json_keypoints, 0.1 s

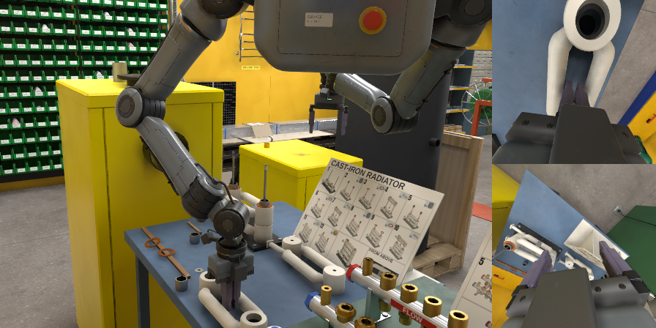R 535 6 348, 0 0 -100, 0 -100 0, 94. L -65 201 37, 0 0 -100, -67 74 0, 8. Base. Camera -940 15 608, 95 17 -26, 18 -98 3
{"right": {"points": [534.9, 6.5, 467.6, 534.9, 63.5, 347.6, 534.9, -50.5, 347.5]}, "left": {"points": [-65.4, 200.7, 157.3, -74.7, 211.4, 37.3, -55.8, 190.4, 37.3]}, "base": [0.0, 0.0, 0.000]}

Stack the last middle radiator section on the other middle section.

{"right": {"points": [534.6, 6.2, 467.6, 534.6, 63.2, 347.6, 534.6, -50.8, 347.6]}, "left": {"points": [-66.1, 200.3, 152.0, -80.3, 216.5, 32.0, -51.6, 184.2, 32.0]}}
